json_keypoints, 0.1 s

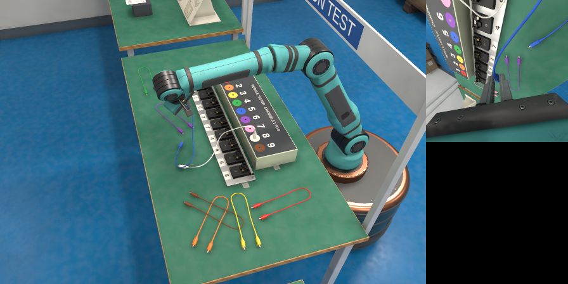R 838 40 977, -30 -45 -84, 72 47 -51, 12. Base. Camera 925 1175 1962, -11 -68 -72, -99 17 0
{"arm": {"points": [873.8, 94.0, 1077.9, 826.4, 32.6, 985.0, 849.2, 47.3, 969.0]}, "base": [0.0, 0.0, 0.000]}

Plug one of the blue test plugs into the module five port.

{"arm": {"points": [868.6, 41.1, 1078.9, 823.7, -13.0, 981.1, 834.0, 1.1, 970.6]}, "base": [-0.1, 0.0, 0.000]}
